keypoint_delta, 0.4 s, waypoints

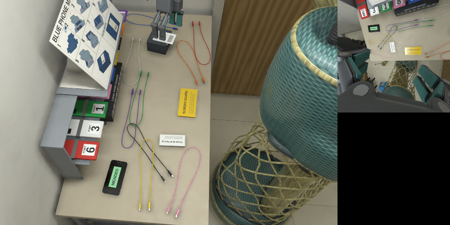R -5 861 878, -3 96 -29, 49 26 83, 112. Base. Camera 1396, 0 85 52, 100 0 0

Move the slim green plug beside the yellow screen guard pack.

R468579487467383437450495373 B500500500
